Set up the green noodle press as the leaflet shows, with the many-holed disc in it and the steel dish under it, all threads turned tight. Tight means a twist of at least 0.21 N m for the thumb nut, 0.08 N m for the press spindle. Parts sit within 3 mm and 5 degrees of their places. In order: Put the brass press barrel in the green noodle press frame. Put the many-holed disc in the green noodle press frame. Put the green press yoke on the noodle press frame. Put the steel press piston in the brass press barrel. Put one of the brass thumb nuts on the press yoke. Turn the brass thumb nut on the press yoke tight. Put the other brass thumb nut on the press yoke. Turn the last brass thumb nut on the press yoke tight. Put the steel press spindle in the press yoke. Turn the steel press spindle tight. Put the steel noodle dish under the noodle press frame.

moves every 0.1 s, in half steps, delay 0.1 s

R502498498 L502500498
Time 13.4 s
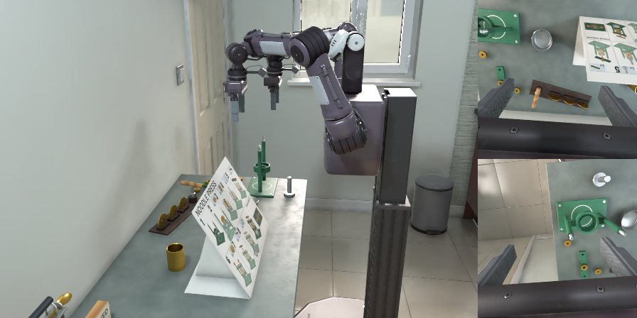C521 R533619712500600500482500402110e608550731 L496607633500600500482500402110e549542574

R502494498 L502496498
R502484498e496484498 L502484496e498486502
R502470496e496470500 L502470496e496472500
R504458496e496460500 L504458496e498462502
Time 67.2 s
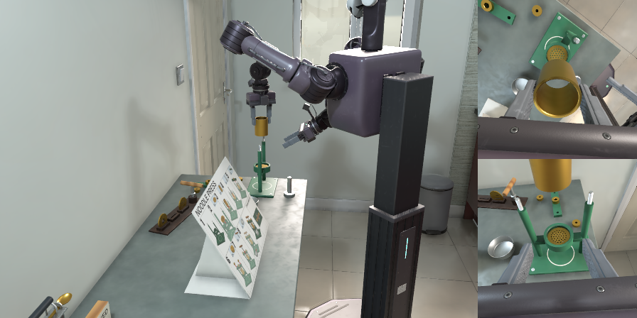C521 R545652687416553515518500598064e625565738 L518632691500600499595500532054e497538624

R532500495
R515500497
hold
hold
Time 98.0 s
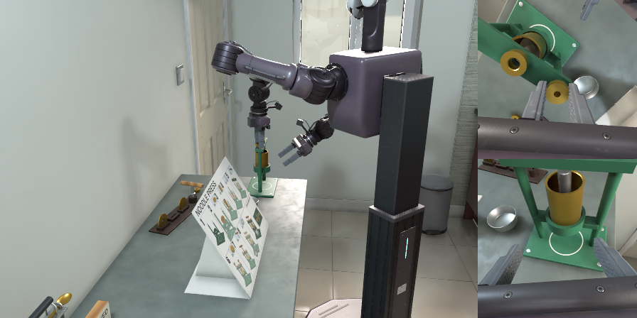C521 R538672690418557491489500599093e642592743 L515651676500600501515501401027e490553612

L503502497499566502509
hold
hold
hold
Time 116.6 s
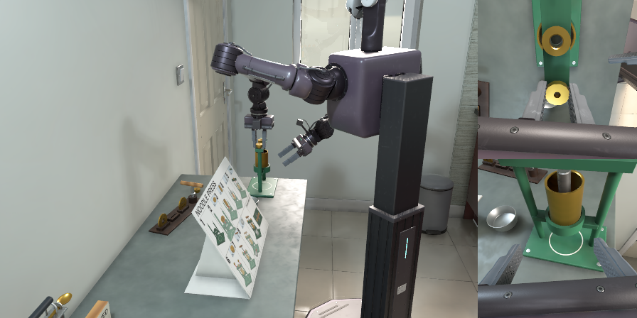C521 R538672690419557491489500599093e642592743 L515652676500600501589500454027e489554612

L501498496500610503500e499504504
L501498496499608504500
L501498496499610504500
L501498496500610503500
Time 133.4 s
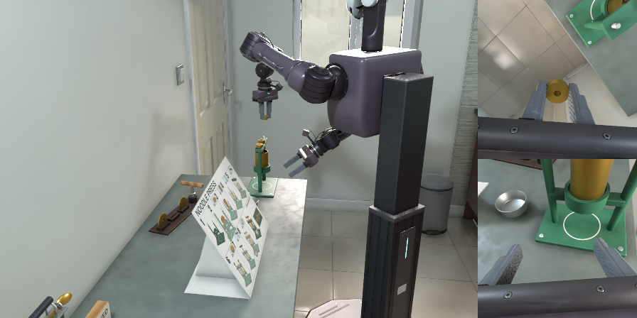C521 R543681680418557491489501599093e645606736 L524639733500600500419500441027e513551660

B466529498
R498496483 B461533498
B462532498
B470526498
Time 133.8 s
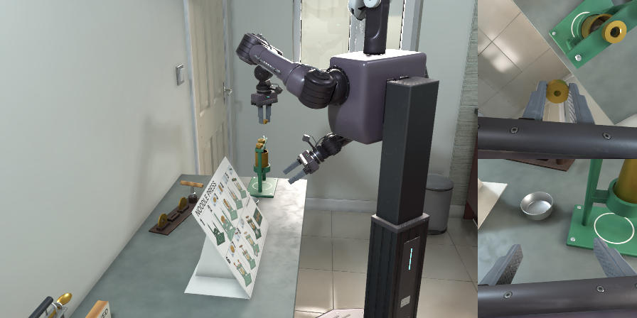C521 R540680657418557492490500599093e643606715 L522638710500600501419501442027e509550639

R503502513500502500500 B482516499
hold
hold
hold
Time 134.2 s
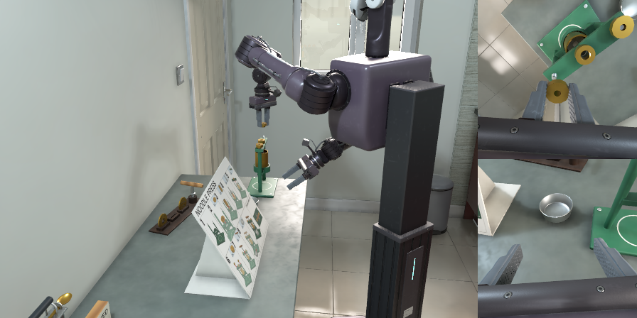C521 R539681653418557493491500600093e643605709 L521639706500600500418501442027e510551635

R502498494
hold
hold
hold
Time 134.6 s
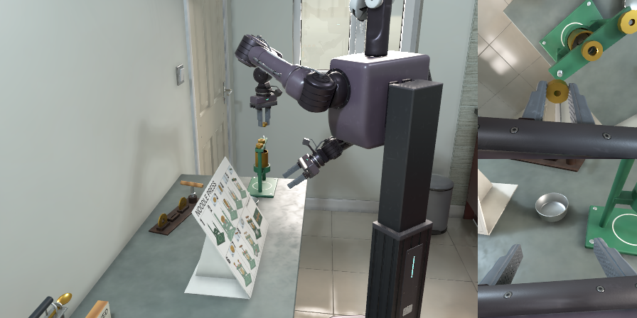C521 R540680652418557493491500600093e642606710 L521638706500600501419500442027e509551634

hold
hold
L503500500
L503500497
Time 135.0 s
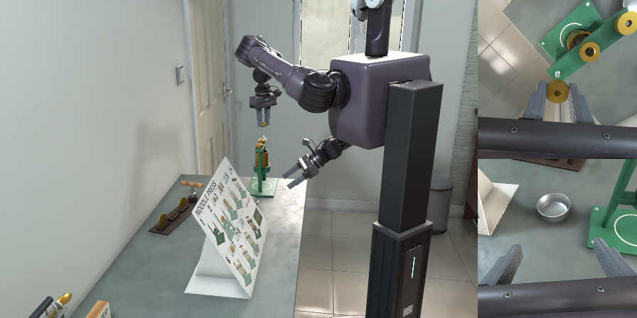C521 R539681653418557493491500600093e642606710 L521639707500600500418500442027e509551634

L501506496
L501516496
L501530498
R501500498 L500536500
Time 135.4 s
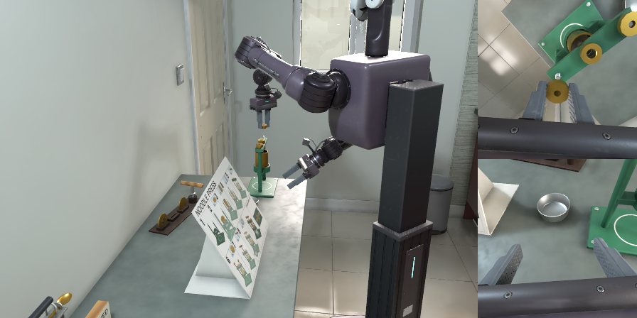C521 R540681652418557493491500600093e642606710 L521643706500600500418501442027e509553635

L500530500
L501518498
L503506497
hold
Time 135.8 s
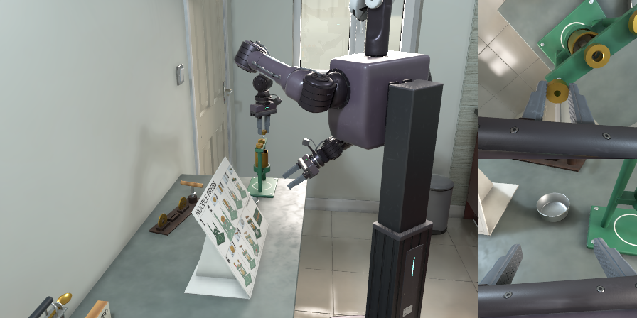C521 R540681652418557493491500600093e642606709 L521647707500600500418500442027e508556636

hold
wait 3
L500498497
hold
hold
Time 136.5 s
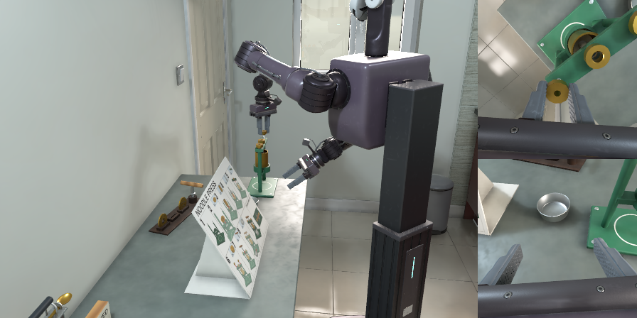C521 R540681652418557493491500600093e642606710 L521647707500600500418500442027e508556636

L501498496
L499498494
L501502496
L501506496
L503510497
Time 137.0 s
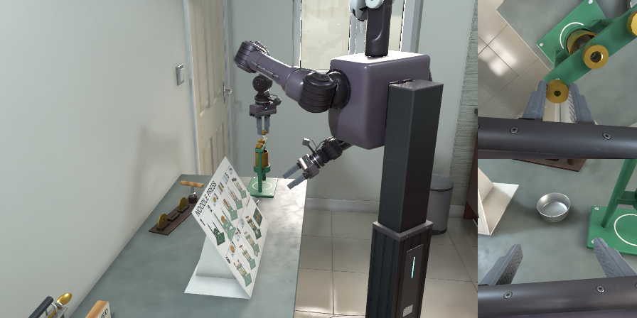C521 R540681652418557493491500600093e642606710 L521648706500600500418501442027e508556635

L501510498
L501508498
L500506497
L500504497
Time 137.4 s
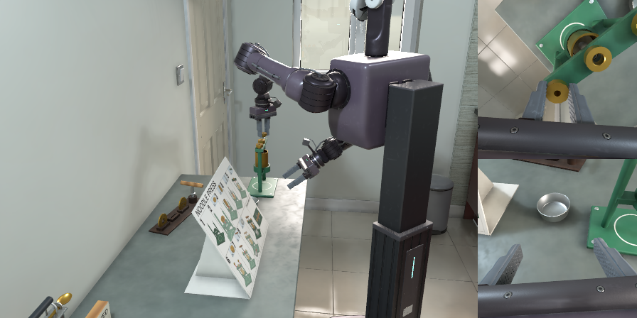C521 R540681652418557493491500600093e642606709 L521650706500600500418500442027e508557636

hold
hold
hold
L500500497500544500500e511490506
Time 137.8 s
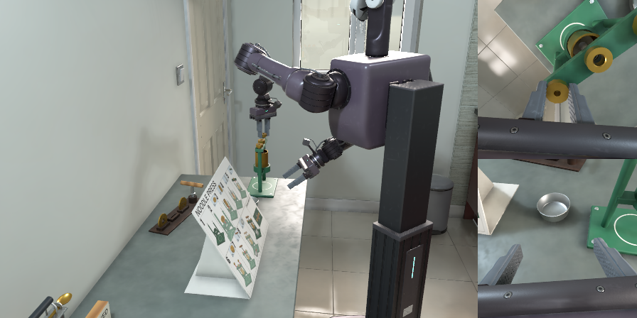C521 R540681652418557493491500600093e642606709 L521650706500600500418500442027e508558636

L500500497500588500500
L500500497502604501500
L500500497502606501500
L500500497500606500500
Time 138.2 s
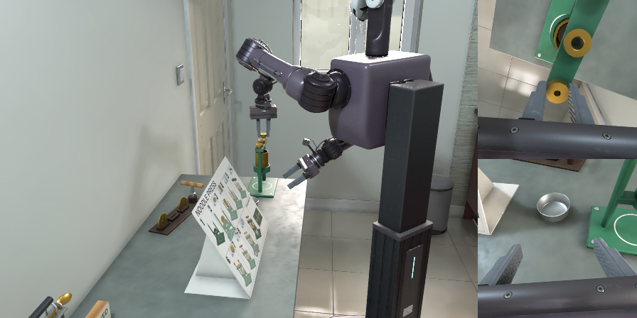C521 R540681652418557493491500600093e642606709 L521650706500600500401500511027e510553636

L500500497502606501500e508498506
L500500497502606501500e502506504
L500500497500606500500e503506505
L500502497502606501500e503506505
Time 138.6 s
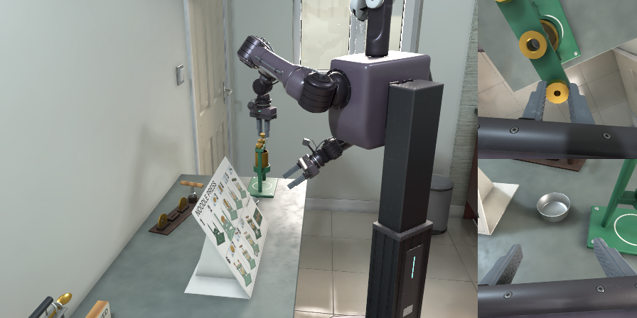C521 R540681652418557493491500600093e642606710 L521651706501600500439500580027e511552636

L500502497502606501500e503504505
L500502497502606501500e503504505
L500502497502606501500e502504504
L500502497502606501500e501510506
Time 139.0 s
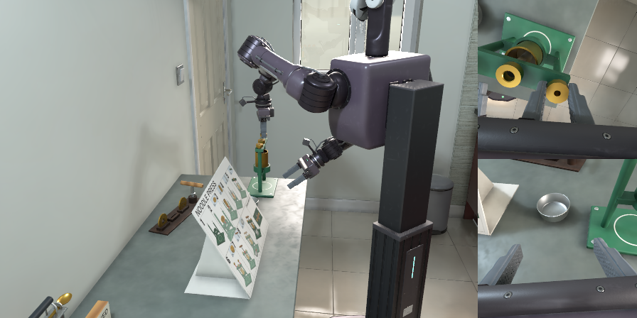C521 R540681652418557493491500600093e642606710 L521651706500600500515500599027e511552636

L500502497502606501500
L500502497502604501500e505500504
L500502497502604501500e500506503
L500502497500606500500e499512504
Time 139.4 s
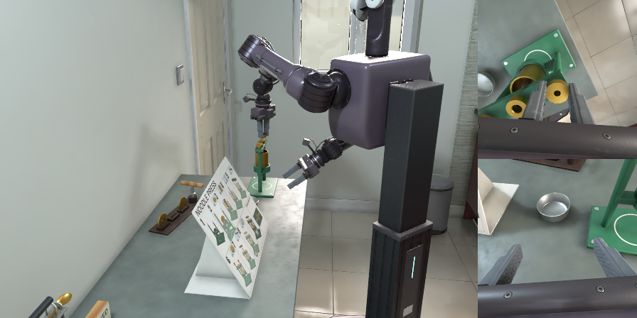C521 R540681652418557493491500600093e642606709 L521651706500600500582500558027e511552636

L500502497500606500500e500508503
L500502497501606498500e500504503
L500502497500606500500e503502503
L500502497500606500500e503504503
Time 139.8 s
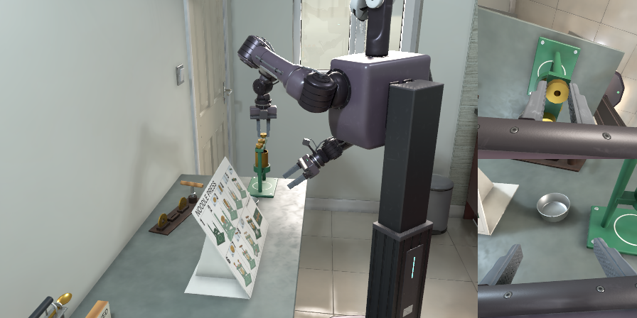C521 R540681652418557493491500600093e642606709 L521651706500600500598500481027e511552637

L500502497500606500500e500504500
L500502497500606500500e500506503
L500502497500604500500e501510506
L500502497500604500500
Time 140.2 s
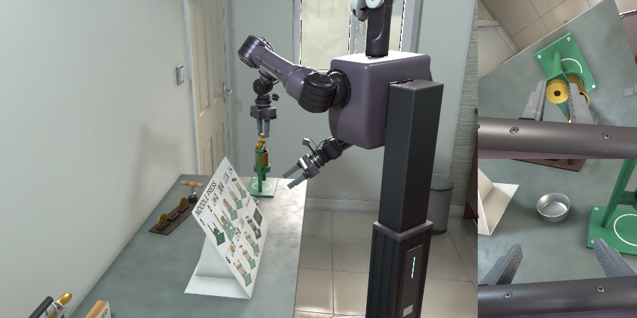C521 R540681652418557493491500600093e642606709 L521651706500600500555500416027e511552636

L500502497500606500500
L500502497500606500500
L500502497500600500510
L500502497500562500509
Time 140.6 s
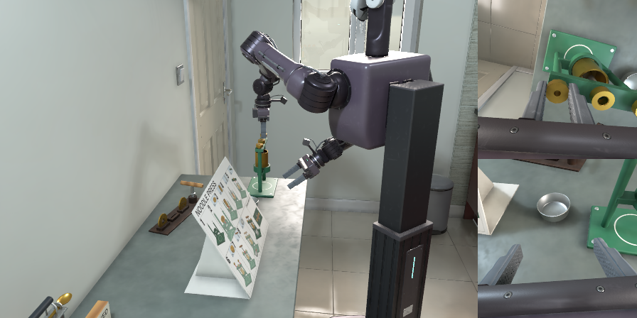C521 R540681652418557493491500600093e642606710 L521651706500600500479500402027e514547637

hold
L500502497500502500500
hold
hold
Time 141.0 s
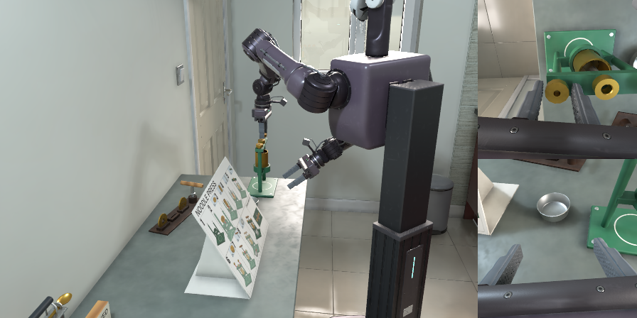C521 R540681652418557493491500600093e642606710 L520651706500600500470500404036e515547637

hold
hold
hold
L501498498500454500500
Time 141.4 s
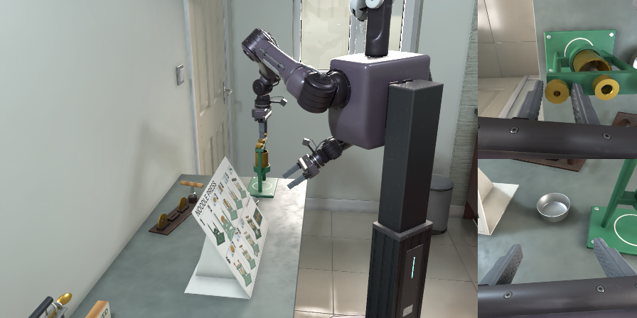C521 R540681652418557493491500600093e642606710 L520651706500600500471500404036e515547637

L501498498500408500500
L500500497500392500500
L500498497500390500500
L503498497500390500500
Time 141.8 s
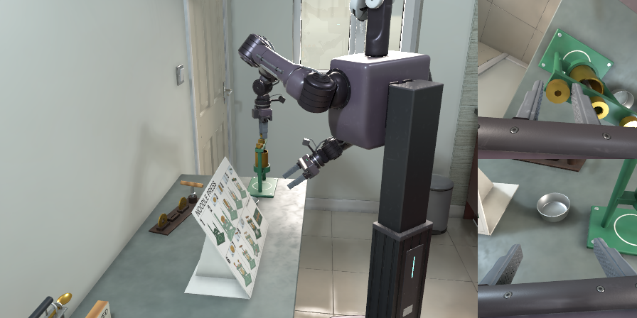C521 R540681652418557493491500600093e642606709 L520651706500600500544500410036e511552637

L503498497500390500500
L503500497500390500500
L500500497500390500500
L500498497500390500500e496518502
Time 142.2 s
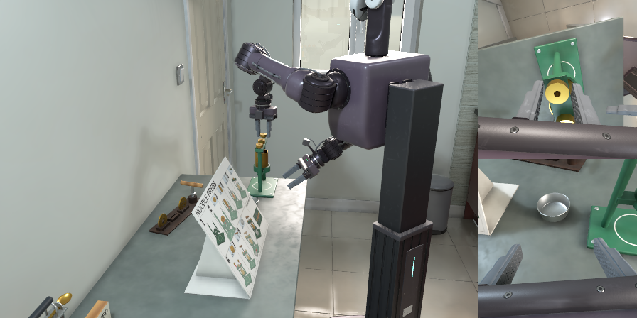C521 R540681652418557493491500600093e642606709 L520651706500600500596500474036e508559636

L503498497500390500500
L503498497500390500500e505504507
L501500496500392500500e505498504
L501498498500390500500e505500504
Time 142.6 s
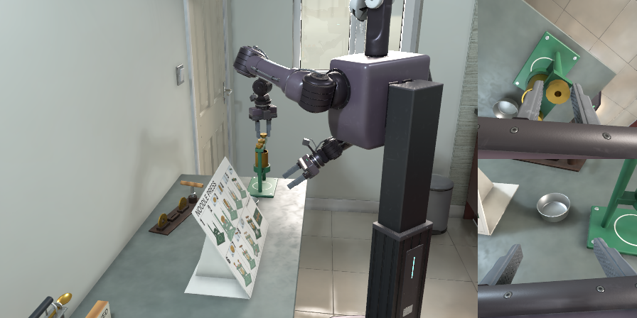C521 R540681652418557493491500600093e642606709 L520651706500600500584500554036e507559636

L501498498500390500500e505506507
L501498498500390500500e503506505
L503498497500390500500e505504507
L501498496500390500500e506498505
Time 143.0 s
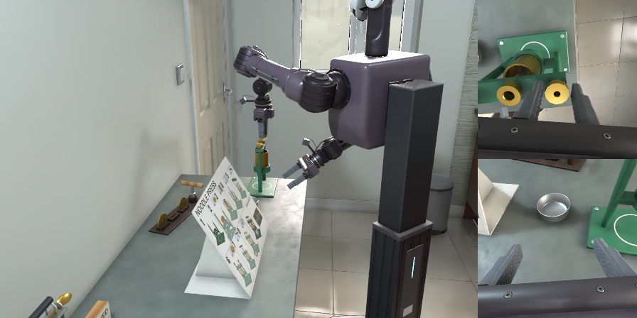C521 R540681652418557493491500600093e642606709 L520651706500600500516500599036e507560636

L501498496500390500500e505500504
L503498497500390500500e505500504
L501498498500390500500e505506507
L501498498500390500500e505506507
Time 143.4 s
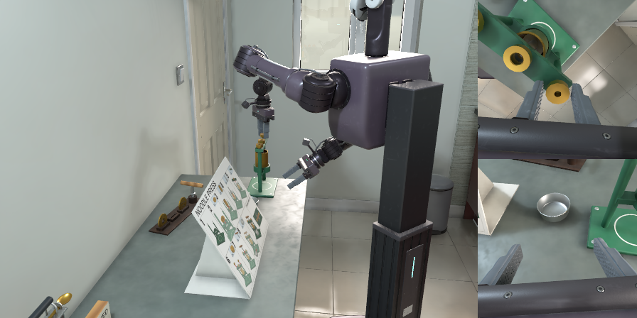C521 R540681652418557493491500600093e642606710 L520651706500600500438499578036e507560636

L501500498498390499500e506502505
L503500497498390499500e503504503
L503498497500390500500e503502503
L501498496500390500500e503506505
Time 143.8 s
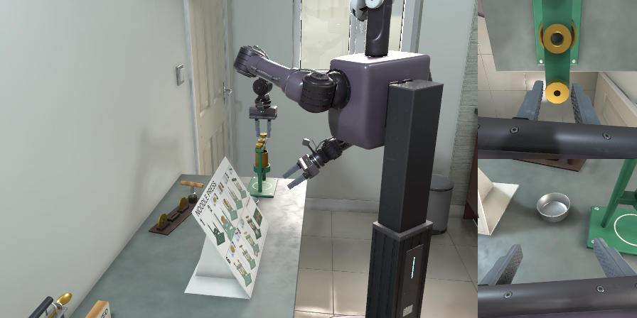C521 R540681652418557493491500600093e642606710 L521651706500600500400500506036e507560636

L500498497500396500464e505500504
L500498497500430500500
L503498497500470500500
L503498497500496500500
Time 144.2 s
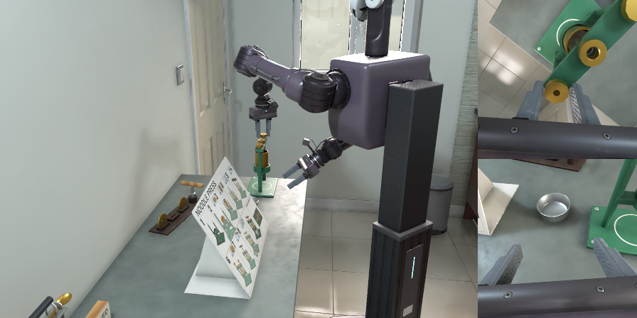C521 R540681652418557493491500600093e642606709 L520651706500600500411500455036e507560636

L501498498500516500500
L501500498500554500500
L500500497500590500500
L500500497500608500500e516474505
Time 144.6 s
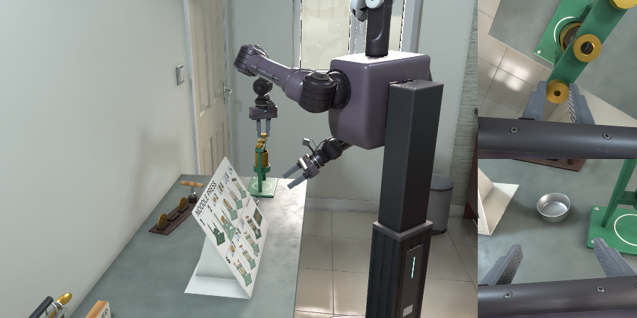C521 R540681652418557493491500600093e642606709 L521651706500600500400500491027e508558636

L500500497502610501500
L500500497502610501500
L500500497500610500500
L500500497500610500500e507498503
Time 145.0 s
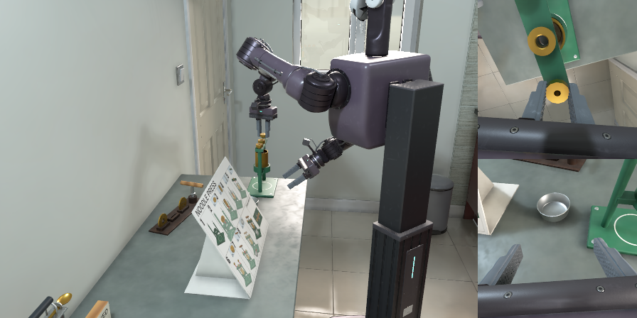C521 R540681652418557493491500600093e642606709 L521651706500600500427500568027e511552636

L500500497502610501500e502506504
L500500497502608501500e502504504
L500500497500610500500e503502503
L500500497502610501500e505502504
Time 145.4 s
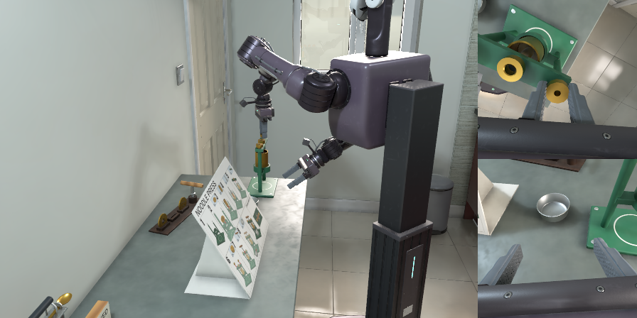C521 R540681652418557493491500600093e642606709 L521651706500600500502500600027e511552636

L500500497502610501500e503502503
L500500497500610500500e502506504
L500500497500610500500e500506503
L500500497500610500500e502506504
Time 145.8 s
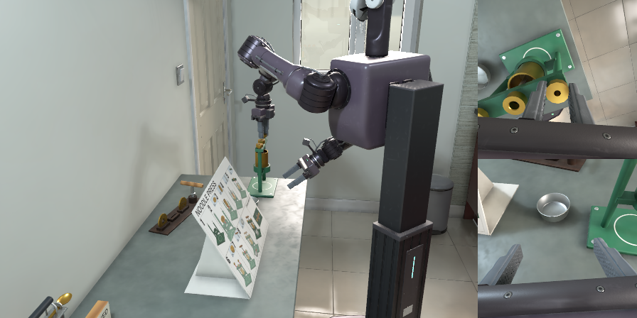C521 R540681652418557493491500600093e642606710 L521651706500600500575500566027e511552636

L500500497500610500500e502506504
L500500497500610500500e502506504
L500500497500610500500e503502503
L500500497500610500500e503502503
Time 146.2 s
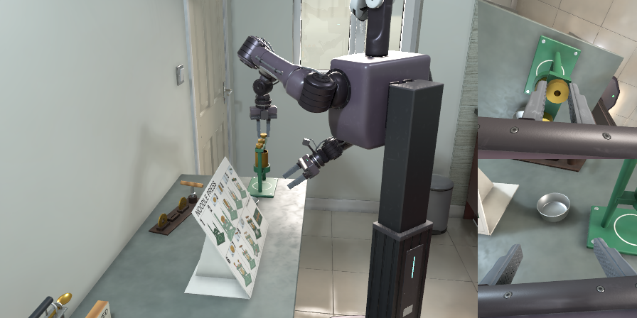C521 R540681652418557493491500600093e642606709 L521651706500600500599500488027e511552636

L500500497500610500500e503502503
L500500497500610500500e503502503
L500500497500610500500e505502504
L500500497500610500500e503502503
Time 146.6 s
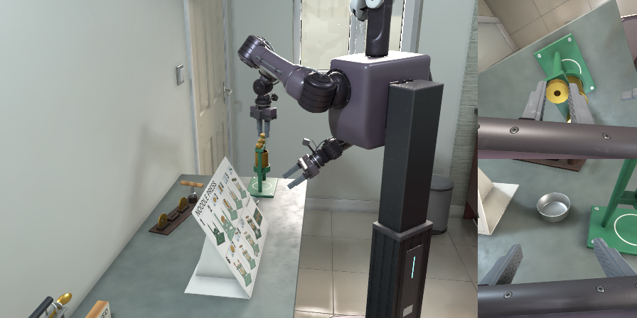C521 R540681652418557493491500600093e642606710 L521651706500600500557500418027e511552636

L500500497500610500500
L500500497500610500500
L500500497500602500510
L500500497500564500509
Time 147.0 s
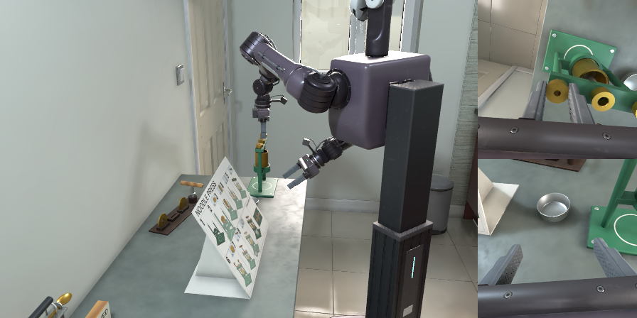C521 R540681652418557493491500600093e642606710 L521651706500600500480500402027e514548637

hold
L500500497500504500500
hold
hold
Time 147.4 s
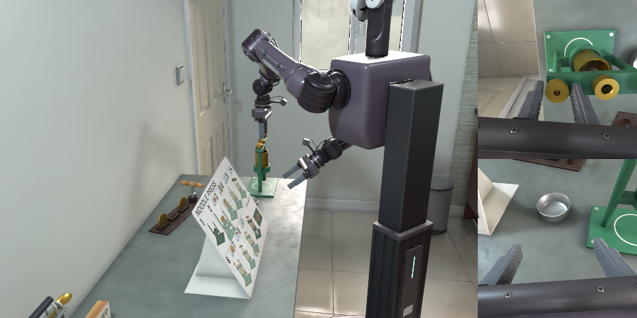C521 R540681652418557493491500600093e642606710 L520651706500600500470500405036e515547637

hold
hold
hold
L503498497500454500500
L501498498500406500500
